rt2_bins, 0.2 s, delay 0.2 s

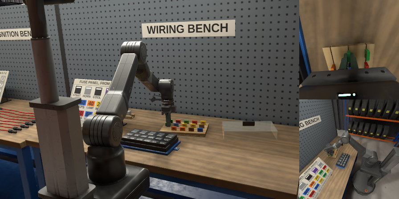R 709 42 32, 0 0 -100, 98 19 0, 8. Base. Camera -799 -688 659, 84 47 -27, 47 -88 -6

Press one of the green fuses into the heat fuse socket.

0 126 129 153 128 128 128 255 128 128 128
